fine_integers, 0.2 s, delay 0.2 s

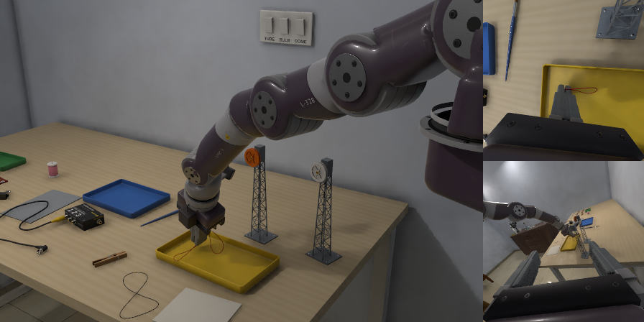R 254 -180 279, 70 71 -11, 68 -70 -22, 94. L 663 209 33, 41 -14 -90, -89 -25 -37, 1. Base. Camera -232 660 579, 79 -50 -35, -53 -85 0
25370,-18032,27855,-18732,-5521,-15296,9400,66332,20894,3296,-22917,18186,-6265,110,0,0,0

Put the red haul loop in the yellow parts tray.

25366,-18017,27856,-18734,-5539,-15308,9400,66541,20665,3259,-22899,18175,-6309,339,-10,-3,0
